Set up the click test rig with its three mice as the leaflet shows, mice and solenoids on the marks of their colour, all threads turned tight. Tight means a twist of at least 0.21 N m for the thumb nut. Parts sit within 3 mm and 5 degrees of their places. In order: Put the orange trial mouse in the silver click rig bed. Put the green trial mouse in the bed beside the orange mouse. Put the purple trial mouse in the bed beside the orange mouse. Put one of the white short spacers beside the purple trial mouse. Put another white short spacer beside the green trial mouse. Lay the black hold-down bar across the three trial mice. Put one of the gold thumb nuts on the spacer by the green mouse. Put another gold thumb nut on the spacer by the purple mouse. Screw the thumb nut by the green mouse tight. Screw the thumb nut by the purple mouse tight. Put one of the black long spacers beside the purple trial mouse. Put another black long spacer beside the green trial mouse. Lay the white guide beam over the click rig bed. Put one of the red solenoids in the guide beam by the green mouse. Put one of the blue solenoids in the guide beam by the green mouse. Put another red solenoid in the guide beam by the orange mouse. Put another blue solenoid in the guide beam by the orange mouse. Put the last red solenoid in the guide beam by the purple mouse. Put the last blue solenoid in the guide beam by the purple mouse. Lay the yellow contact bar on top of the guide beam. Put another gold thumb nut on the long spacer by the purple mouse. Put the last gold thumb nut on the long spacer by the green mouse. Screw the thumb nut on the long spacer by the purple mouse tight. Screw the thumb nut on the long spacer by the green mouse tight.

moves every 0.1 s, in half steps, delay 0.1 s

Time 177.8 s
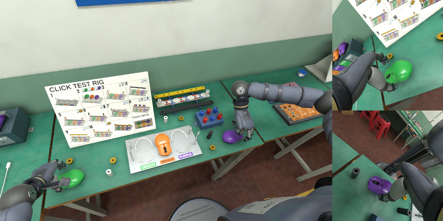C552 R594667351500600500539500408072t515503625i524591626m506590625r490540566l479539559e652605346 L401673293500600500533500406071t515496624i524410626m506410625r490460566l479461559e441602201

L500526500t500496500i500505500m500505500
Lt500496500m500505500
Lt500496500i500505500m500505500
L502498499500502500500t500501500i500499500m500505500
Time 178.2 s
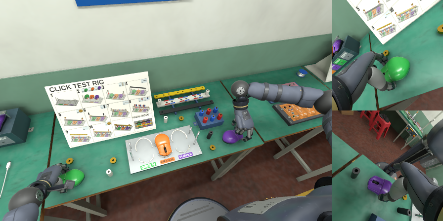C552 R594667351500600500539500408072t515503625i524591626m506590625r490540566l479539559e652605346 L401679293500600500533500406061t515492624i524415625m506417625r490460566l479461559e440601203

Lt500498500i500501500m500501500
L500500500t500491500i499503500m500503499r500500498l500500499
Lt501483499i499507500m500505499r500500497l500500497
Lt501483499i499508500m500507499l501500497
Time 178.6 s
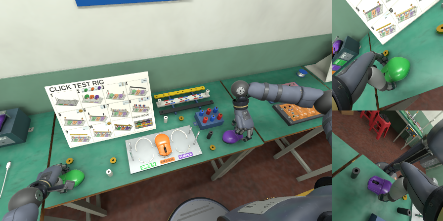C552 R594667351500600500539500408072t515503625i524591626m506590625r490540566l479539559e652605346 L401679293500600500533500405059t515491625i524416626m506418625r490460565l479461559e440601203

Lt501483498i500509499m500508498r500500497
Li500510499m500509498r500500497l501499498
L503496501500498500500r500500497l500500498
L512480505502492499500i499509500r500500497l500500498
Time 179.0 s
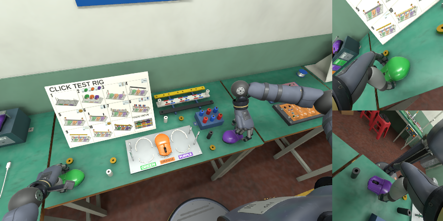C552 R594667351500600500539500408072t515503625i524591626m506590625r490540566l479539559e652605346 L401679293500600500533500406057t515490624i524417625m507419625r490460561l479460555e440601203

L526460511502486499500r500500497l500500498
L547448520500478500500
L567444527498470501500m499508499r500499498l500499498
L577444533500464500500
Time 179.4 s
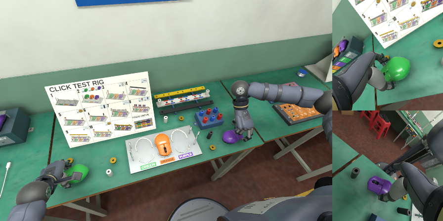C552 R594667351500600500539500408072t515503625i524591626m506590625r490540566l479539559e652605346 L410669297500600500547500412057t515490624i523417626m506419625r491460558l479460553e441601200

L579444536500462500500
L582446537500464500500r499499499l500499499
L584448536500464500500
L584448536501464497500
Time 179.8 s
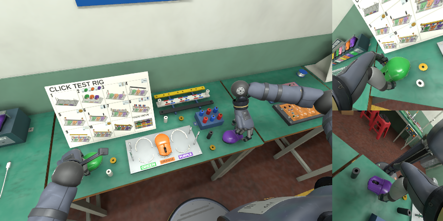C552 R594667351500600500539500408072t515503625i524591626m506590625r490540566l479539559e652605346 L428658304499600500569501428057t515490624i523416626m506419625r490459557l478459551e439600206

L584448536501464497500r500499499
L584450536499464498500
Re501500502 L584452536497464499500e478476610
L584450536499464498500
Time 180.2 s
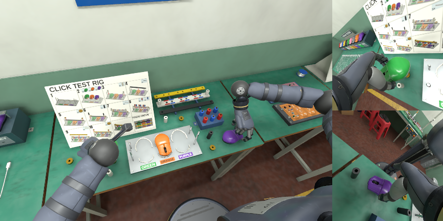C552 R594667351500600500539500408072t515503625i524591626m506590625r490540566l479539559e652605346 L444648311500600501584500446057t515490624i523416626m506419625r490458556l478459551e435599219

L584448536500462500500
L587458537497462499500
L590468539497464499500e523452641
L587490539499466498500e535446629
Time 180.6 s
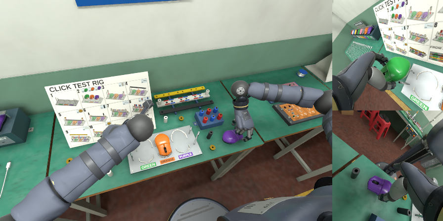C552 R594667351500600500539500408072t515503625i524591626m506590625r490540566l479539559e652605346 L465637320500600501597501474057t515490624i523416626m506419625r490458556l478459551e435588253

L581514535499466498500e547444618
L563550527499466498500e547454597
L542578518499466498500e547468581
L521594509500464500500e537498567
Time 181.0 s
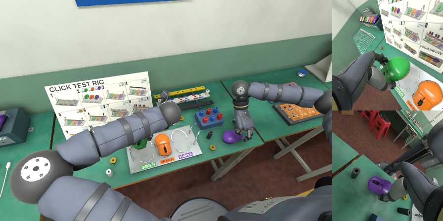C552 R595667351500600500539500408072t515503625i524591626m506590625r490540566l479539559e652604346 L478644325500600500600500496057t515490624i523416626m506419625r490458556l478459551e443580271

L509598504502464499500e524530553
L504596500502468499500t500483498i500509499r500499499e515542540
L499584498500472500500
L499562498500480500500
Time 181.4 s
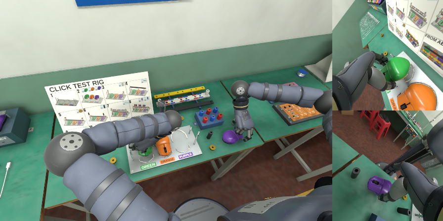C552 R594667351500600500539500408072t515503625i524591626m506590625r490540566l479539559e652605346 L480667326499600500597501524057t514490624i524417625m506419625r490457556l478459551e450587285

L500542500500488500500
L502520499
hold
hold
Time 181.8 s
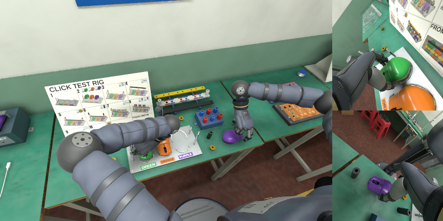C552 R594667351500600500539500408072t515503625i524591626m506590625r490540566l479539559e652605346 L480673326499600500596501529057t514490624i524417625m506419625r490457556l478459551e451590287

hold
L500500500502500499500
L499504498
L500506496504500498500
L500508496
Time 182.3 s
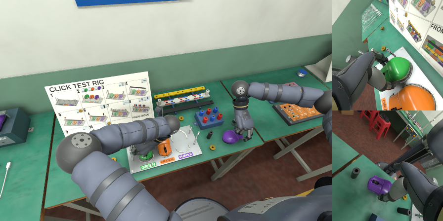C552 R594667351500600500539500408072t515503625i524591626m506590625r490540566l479539559e652605346 L480673326500600501596500529057t514490624i524417625m506419625r490457556l478459551e451591286

L501510497
L502510499
L500510500
L500508500
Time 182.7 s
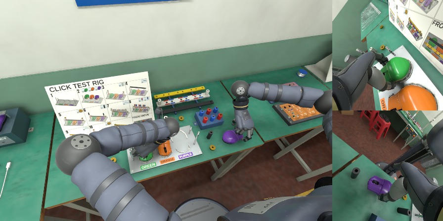C552 R594667351500600500539500408072t515503625i524591626m506590625r490540566l479539559e652605346 L480676325501600502596499529057t514490624i524417625m506419625r490457556l478459551e450592287

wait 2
Lt501488499i500506499m500505499
Lt500497500i500502500m500502500
Lt500501500i500499500m500499500
Lt500502500i500498500m500498500
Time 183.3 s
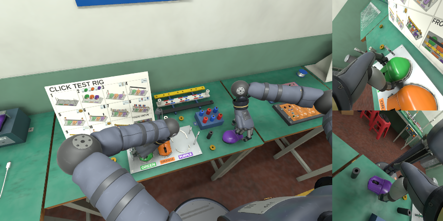C552 R594667351500600500539500408072t515503625i524591626m506590625r490540566l479539559e652605346 L480676325500600502596499529060t514492624i524416625m506418625r490457556l478459551e451592287

Lt500503500i500496500m500496500
hold
Li500498500
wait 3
L500494500
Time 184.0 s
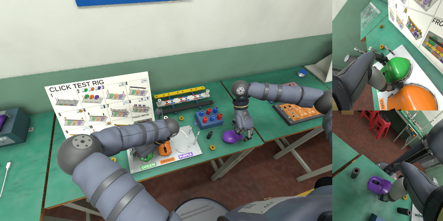C552 R594667351500600500539500408072t515503625i524591626m506590625r490540566l479539559e652605346 L480676325500600502596499529066t514495624i524412625m506415625r490457556l478459551e451592287

L500476500
L500456500500502500500
L499440498500514500500m500498500r500501501l500501501e492460482
L494430494500528500500t501499500r500503503l501502503
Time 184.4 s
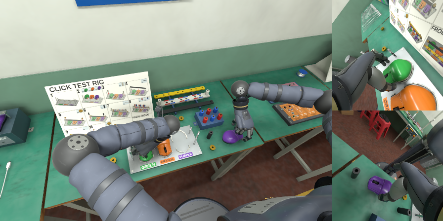C552 R594667351500600500539500408072t515503625i524591626m506590625r490540566l479539559e652605346 L480670325501600502596499527066t514495624i524412625m506415625r490457556l478459551e450590286

L483420489498542501500r500502506l501502505
L471416480498552501500t501494500i500506500m500505500r500501509l501501508
L452426467500556500500t500487500i500513500m500512500
L437442457500556500500t500487500i500512500m500512500
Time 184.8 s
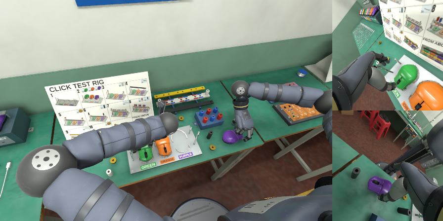C552 R595667351500600500539500408072t515503625i524591626m506590625r490540566l479539559e652604346 L474651321501600501599499489056t515489624i524418625m506418625r490460565l479461559e441579267

L428464448498556501500t500489500i500511500m500511500e451524337
L423484444498556501500t500497500i500505500m500505500
L423502444500556500500t500498500i500504500m500504500
L424520446500556500500t500497500
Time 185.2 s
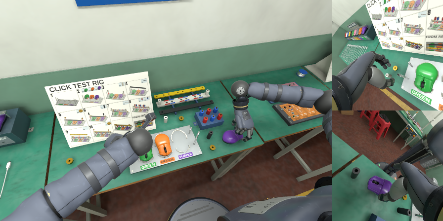C552 R594667351500600500539500408072t515503625i524591626m506590625r490540566l479539559e652604346 L458646310502600501586499449036t515480624i524429625m506428625r490460566l479461560e434591229

L432544451499556503500t500501500i500501500m500501500
L445564462499554503500t500495499i500503499m500503499r500500499l500500499
L463574475499550503500t499500500i499500500m500501500r499500500
L481572486501544502500t500495500i500502500m500502500e523510451
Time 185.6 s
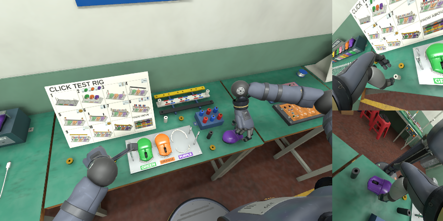C552 R594667351500600500539500408072t515503625i524591626m506590625r490540566l479539559e652604346 L446659302501600500560499420031t515477624i524431625m506431625r490460565l479461559e440607203

L492554493500532500500t501492499i500503500m500503499r500500497l500500498e512498475
L496534497500520500500t501500500i500499500m500499500r500500501l500500501e504498491
L500514500t500503500l500500501
L502504499500502500500r500500502
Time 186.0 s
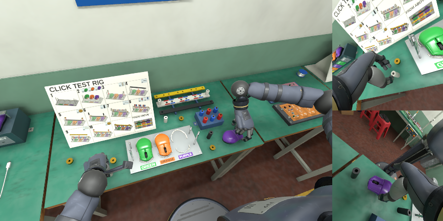C552 R594667351500600500539500408072t515503625i524591626m506590625r490540566l479539559e652605346 L444667301500600499545499411027t516474624i524431625m506432625r490460565l478461559e442607200

hold
hold
R499528503500502500500
R497554504500504500500t500503500i500497500m500496500
R499558503i500496500m500495500
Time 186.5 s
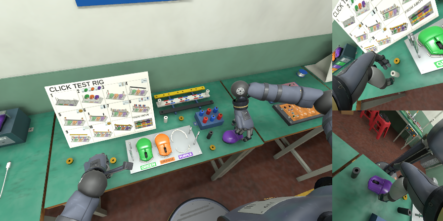C552 R594671351500600500538500407072t515503625i524591626m506590625r490540566l479539559e652608346 L444667301500600500545500411032t515477624i523430625m506430625r490460566l478461560e442607200

R501546502t500504500m500495500
R500526500t500503500i500496500m500495500
Rt500503500i500496500m500499500
Rt500503500i500496500m500501500
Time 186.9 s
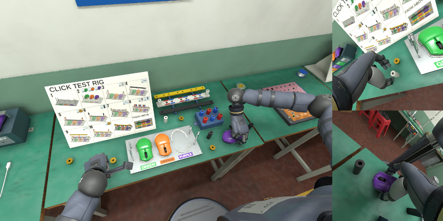C552 R594679352500600500537500407064t515507625i524586626m506585625r490540566l479539559e651611346 L445667301500600500545500411032t515477624i523430625m506430625r490460566l478461560e442607200

Rt500499500i500495500
R500500500i500495500
Rt500500499i499500500m500499500
Rt500507500i499498500m500496500r500500499
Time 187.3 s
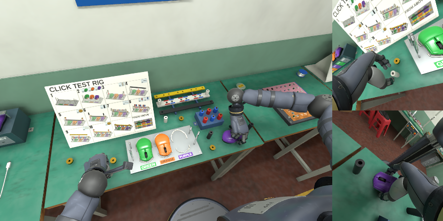C552 R594679352500600500537500407062t515506625i524581626m506586625r490540566l479539559e651611346 L445667301500600500545500411032t515477624i523430625m506430625r490460566l478461560e442607200

Rt500514499i499496499m500494499r500500497l500500497
Rt501517499i500493499m500493499l501500497
Rt501515499i500493499m500493499r500500497
R500496500t501517498i499490499m500490498r500500497l501501498
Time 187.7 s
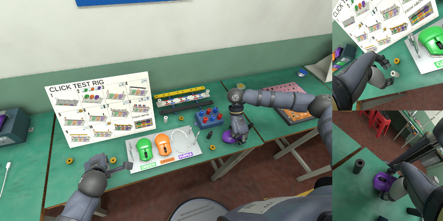C552 R594679352500600500537500407058t515510624i524581625m506584625r490540563l479539557e651611346 L444667301500600500545500411032t515477624i523430625m506430625r490460566l478461560e442607200

R500476500500508500500i499490499l501501498
R499450498500516500500r500500497l500500498e511476499
R496426497500526500500t501517499m500491499r500500497l500500498e519464497 Le500500500
R490410494500532500500e519462497
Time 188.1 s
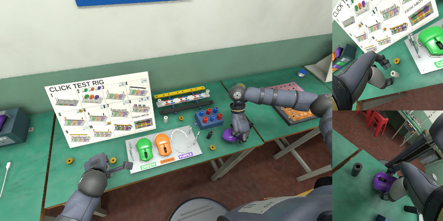C552 R594672351500600500529500404057t515510624i523580625m506583625r490540560l479540554e653606345 L445667301500600500545499411032t515477624i523430625m506430625r490460566l478461560e442606200

R477406487500536500500r500501498l500501498e514466497
R464408481500540500500e511462499
R449420473498540501500
R436432467498538501500r499501499l500501499
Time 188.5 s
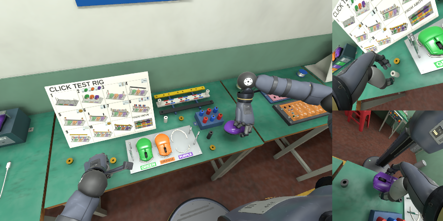C552 R589654349500600501505501400057t515509625i524580625m507583625r490541558l479541552e656600345 L445667301500600500545499411032t515477624i523430625m506430625r490460566l478461560e442607200

R423452460500538500500
R416470455500540500500e467482511
R411482455498540501500r500501499e461484512
R411488458498540501500
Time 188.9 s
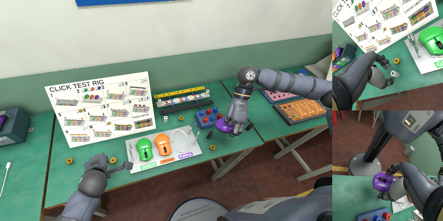C552 R573643341500600501476501403057t515509625i524580625m507583625r490541557l478542551e651596347 L445667301500600500545500411032t515477624i523430625m506430625r490460566l478461560e442607200

R406492463500540500500
R404492471500540500500
R400492484501538502500e438486511
R401492498501538502500e434482509
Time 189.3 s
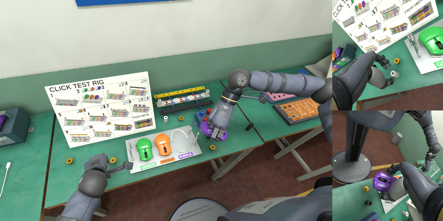C552 R553641333501600500449501414057t515509625i524580625m507583625r490542556l478542551e640593349 L445667301500600500545500411032t515477624i523430625m506430625r490460566l478461560e442607200

R405500514501538502500e439486506
R413514525501538502500e445494503
R430540527501536502500e460504502
R447566524501536502500
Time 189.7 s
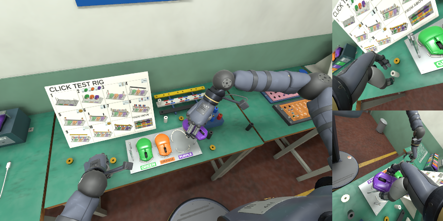C552 R533641335501600500427500432057t515509625i524580625m507583625r490542556l478542551e627590351 L444667301500600500545499411032t515477624i523430625m506430625r490460566l478461560e442607200

R466588517501538502500
R481600511503538501500
R491596505503536501500e498518501
R496586505501532502500e496508500
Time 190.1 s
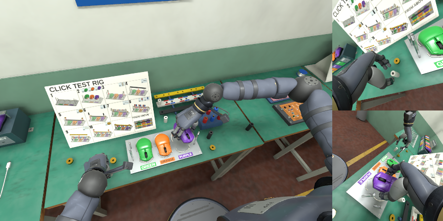C552 R524658338501600499411500454057t515509625i524580625m507583625r490542556l478542551e622595351 L444667301500600500545500411032t515477624i523430625m506430625r490460566l478461560e442607200

R499564503501522502500e496508500
R501544502502512499500e496510500
R503522501
hold
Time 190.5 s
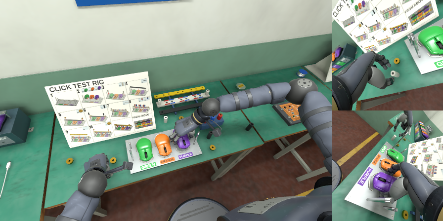C552 R523672339500600500405500470057t515509625i524580625m507583625r490542556l478542551e621598351 L444667301500600500545499411032t515477624i523430625m506430625r490460566l478461560e442607200

hold
R500500500
R500500500501500502500
R499502498501502502500
R498506496
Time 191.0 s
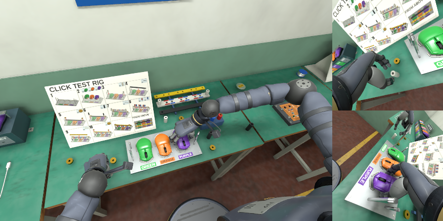C552 R524673339500600500404500471057t515509625i524580625m507583625r490542556l478542551e621598351 L444667301500600500545500411032t515477624i523430625m506430625r490460566l478461560e442607200

R498508496
R499510498
R500510500
R500510500
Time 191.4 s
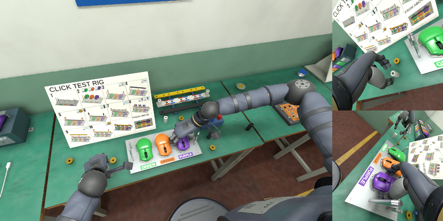C552 R523675338500600500404500471057t515509625i524580625m507583625r490542556l478542551e620599351 L444667301500600500545500411032t515477624i523430625m506430625r490460566l478461560e442607200

R500508500
hold
hold
Rt501512499i500494500m499494499
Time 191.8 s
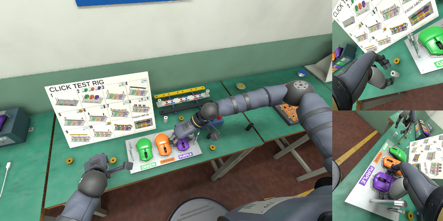C552 R523676338500600500404500471057t515509625i524580625m507583625r490542556l478542551e620600351 L445667301500600500545500411032t515477624i523430625m506430625r490460566l478461560e442607200

Rt500504500i500498500m500498500
Rt500499500i500501500m500501500
Rt500498500i500502500m500502500
Rt500497500i500503500m500503500
Rt500497500i500503500m500503500
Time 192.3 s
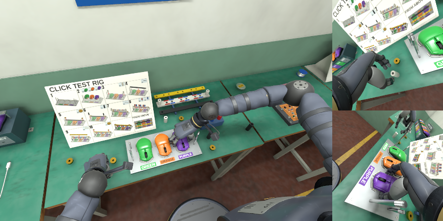C552 R523676338500600500404500471062t515507624i524582625m506585625r490542556l478542551e620600351 L444667301500600500545500411032t515477624i523430625m506430625r490460566l478461560e442607200

Rt500498500
hold
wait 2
R500494500t500501500i500503500r500499502l500499501 L500500500500502500500
R500474500r500498506l500500503 L501500502500512500500
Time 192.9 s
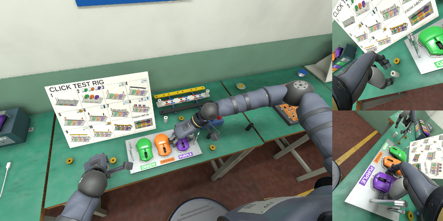C552 R523676338500600500404500471066t515505624i524585625m506588625r490542557l478542551e620600351 L444667301500600500545500411032t515477624i523430625m506430625r490460566l478461560e442607200

R498456501500502500500l500499504 L500500500500522500500
R494446510500510500500t500501500 L500500500500524500500
R487446523500518500500r500500502l501497504e496454497 L500500500500518500500
R471458550500524500500r500500502l501498503 L500500500500510500500
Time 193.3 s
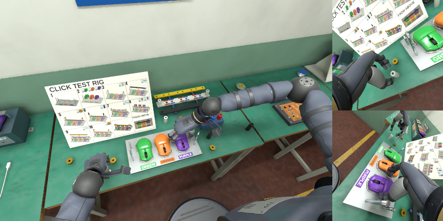C552 R522665341500600501402500478067t515506624i524587625m506588625r490540562l478540556e620592351 L445667301500600499531499405032t515477624i523430625m506430625r490460566l478461560e442606199

R457474576500530500500t500505500i500495500m500495500r500500504l501499504
R448492592500536500500t500512500i500488500m500488500
R445502599500538500500t500512500i500488500m500488500e446504493
R446512593500536500500t500511500i500488500m500488500e438510491
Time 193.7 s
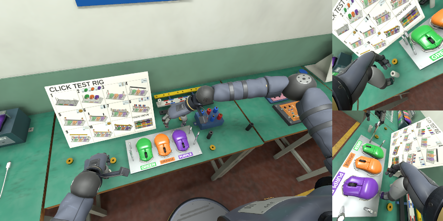C552 R511663359500600500400500503047t515515625i524577625m506578626r490540566l479539560e611592350 L444667301500600499529499404032t515477624i523430625m506430625r490460566l478461560e442606198

R454516582503532501500t500508500i500495500m500495500
R467522557503524501500t500502500i500496500m500496500
R482520533501516502500t500503500
R494514515t500503499i500497499m500496499r500500499l500500499
